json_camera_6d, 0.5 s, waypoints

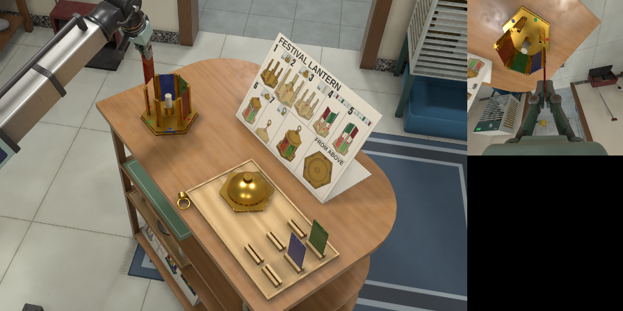R -251 -295 1551, 11 39 91, -92 -31 25, 2. Camera 2028, 2 -66 -75
{"arm": {"position": [-0.251, -0.295, 1.551], "rotation": [-0.384, 0.864, -0.327, -0.917, -0.315, 0.245], "gripper": 0.002}}

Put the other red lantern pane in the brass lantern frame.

{"arm": {"position": [-0.251, -0.288, 1.557], "rotation": [-0.384, 0.864, -0.327, -0.917, -0.315, 0.246], "gripper": 0.000}}
